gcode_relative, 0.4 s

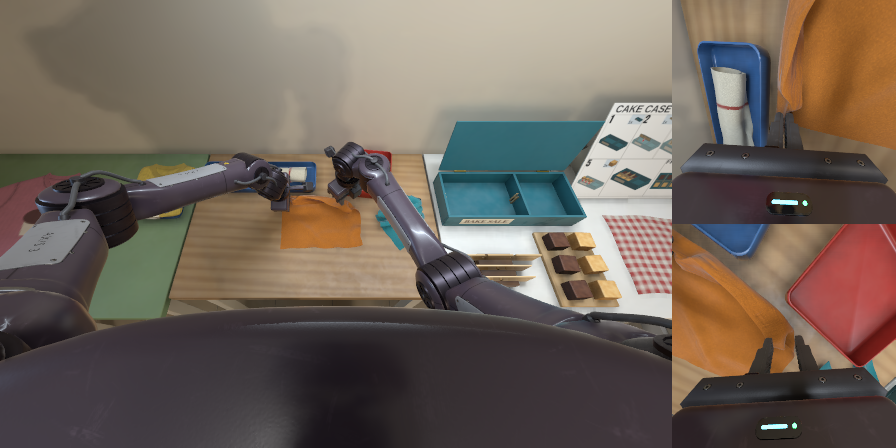R 579 -32 65, 14 0 -99, 63 -77 9, 31. L 600 164 32, 41 0 -91, -91 1 -41, 2. Base. Head 0 62. Camera 122 1 755, 47 0 -89, 0 -100 0

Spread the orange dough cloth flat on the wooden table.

T1 G91 G1 X-0.1 Y0.6 Z-5.9 A-0.5 B1.1 C6.0 S34.2
T2 G91 G1 X0.0 Y0.0 Z0.0 A0.0 B0.0 C0.0 S5.6
